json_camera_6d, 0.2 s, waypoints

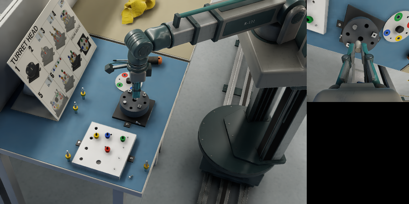R -61 -37 1505, -7 63 77, -12 -78 62, 14. Camera 2065, 7 -63 -78
{"arm": {"position": [-0.061, -0.037, 1.505], "rotation": [-0.991, 0.052, -0.125, -0.119, -0.775, 0.620], "gripper": 0.014}}

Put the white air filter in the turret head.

{"arm": {"position": [-0.065, -0.035, 1.516], "rotation": [-0.991, 0.050, -0.127, -0.119, -0.778, 0.616], "gripper": 0.011}}
